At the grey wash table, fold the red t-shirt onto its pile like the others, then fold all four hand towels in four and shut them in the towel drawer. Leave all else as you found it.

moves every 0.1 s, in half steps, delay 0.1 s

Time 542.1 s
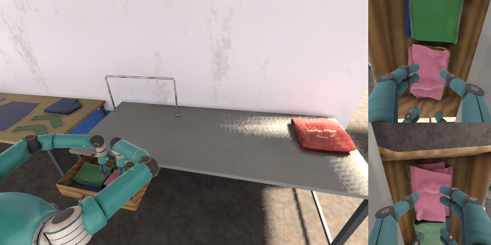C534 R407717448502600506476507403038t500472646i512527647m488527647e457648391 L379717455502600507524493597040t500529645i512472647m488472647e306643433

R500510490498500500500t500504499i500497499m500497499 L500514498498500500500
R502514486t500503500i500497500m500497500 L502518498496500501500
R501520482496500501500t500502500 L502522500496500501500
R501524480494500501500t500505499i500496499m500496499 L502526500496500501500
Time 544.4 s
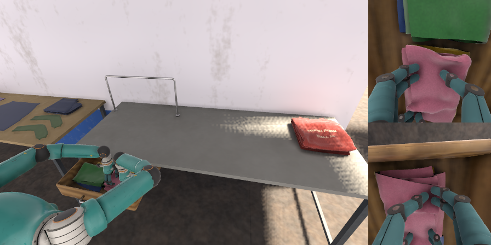C534 R407737439500600500476500403003t500490645i512510647m488510646e458658388 L380738453500600500524500597040t500529645i512472647m488472647e311656431

R500502500
R500502500 L500502500
L500504500
R500502500
R500502500 L500502500
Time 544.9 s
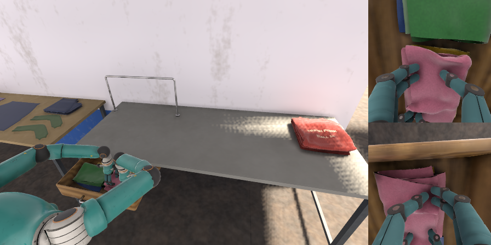C534 R407738439500600500476500403003t500490645i512510647m488510646e458659388 L380738454500600500524500597040t500529645i512472647m488472647e311657431

R500502500 L500502500
R500502500 L500504500
hold
hold
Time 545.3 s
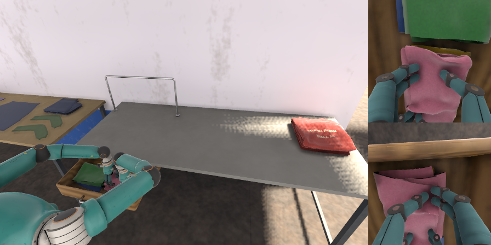C534 R407738439500600500476500403003t500490645i512510647m488510646e458659388 L380739454500600500524500597040t500529645i512472647m488472647e311657431

hold
R500502500
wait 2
R500502500
L500502500
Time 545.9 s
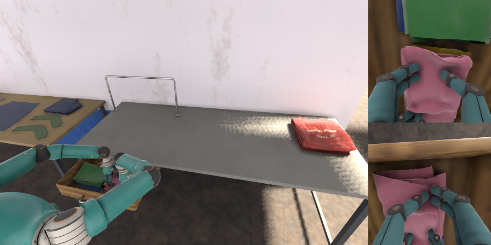C534 R407738439500600500476500403003t500490645i512510647m488510646e458659388 L380739454500600500524500597040t500529645i512472647m488472647e311657431

R500502500t500499500
R502502500
hold
R504502499
R506502501
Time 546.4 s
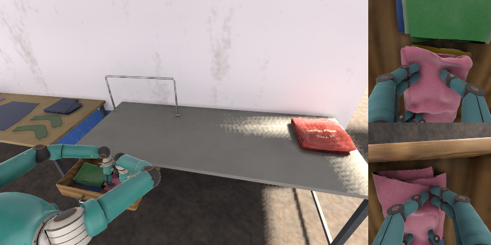C534 R407739439500600500476500403004t500489645i512510647m488510646e458659388 L379739454500600500524500597040t500529645i512472647m488472647e311657431

R508502501
R510500500
R510500498 L500502500
R510502498
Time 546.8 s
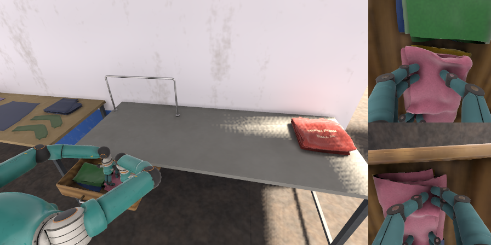C534 R409739439500600500476500403004t500489645i512510647m488510646e459659387 L379739453500600500524500597040t500529645i512472647m488472647e311657431

R510502500t500499501
R510500500
R510500500
R510502498
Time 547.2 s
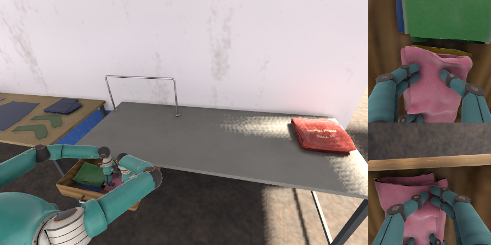C534 R411739438500600500476500403004t500489646i512510647m488510646e460659386 L379739453500600500524500597040t500529645i512472647m488472647e311657431

R510502498 L500502500
R510502498
R508500501
R504500501
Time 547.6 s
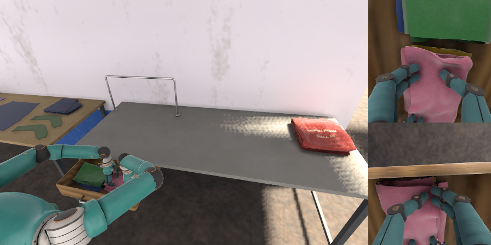C534 R413739438500600500476500403004t500488646i512510647m488510646e461659385 L380739453500600500524500597040t500529645i512472647m488472647e311657431

R502502500
Rt500500499
Lm500500499
hold
Lt500500501
R500500500 L500500500
R500496500 L500496500m500500501
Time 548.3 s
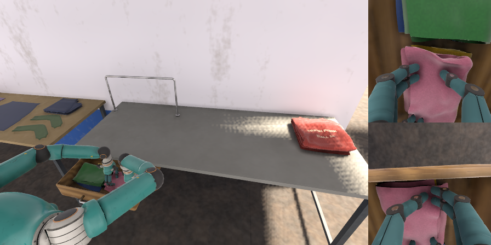C534 R413739438500600500476500403004t500489645i512510647m488510646e462659385 L379739453500600500524500597040t500529646i512472647m488472646e311657431

R500492500t500500501 L500490500500500502500
R500486500 L500482500
R500480500 L502474500t500500499
R500474502 L500466500
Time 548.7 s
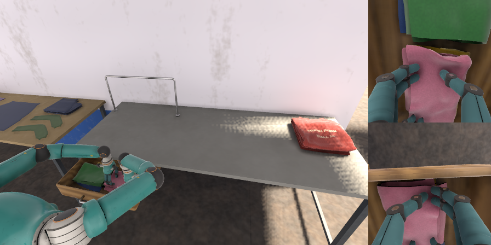C534 R413737438500600500476500403004t500488646i512510647m488510646e462657385 L379736453500600500524500597040t500529646i512472647m488472647e311655431

R498470502 L500460500t500501499i500499500m500499500
R498466500 L498456500t500501500
R498464498t500499500i500502500m500502501 L492454499t500502500i500498500m500498500
R496464499 L483456497
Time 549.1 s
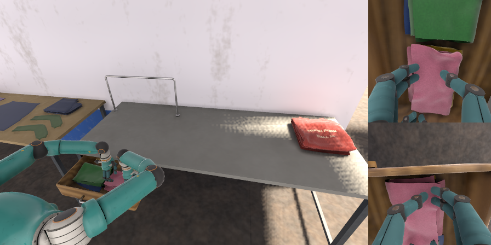C534 R413730438500600500475500403004t500489646i512510647m488510646e463654385 L379727453500600500524500597041t500530645i512471647m488471647e309650432

R494462499t500497499i500503499m500503500 L475456498t500503500i500497500m500497500
R489462498m500502500 L469458497
R485464496t500497500i500503500m500503500 L467460496t500503500i500497500m500497500
R485466495i500502500 L467462496
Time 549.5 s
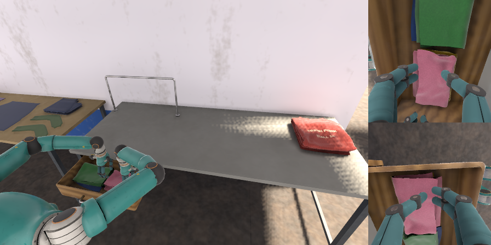C534 R411722438500600500476500403009t500486645i512513646m488512646e463650386 L373717453500600500524500597046t500532645i512469647m488469647e301644434

R483468493t500498500i500503500m500503500 L467466496t500503500i500497500m500497500
R481470495t500498500i500502500 L465470496t500502500i500498500m500498500
R481472493t500496500i500503500m500504500 L462472494t500502500i500497500m500497500
R478476490t500497500m500503500 L462474494i500498500m500498500
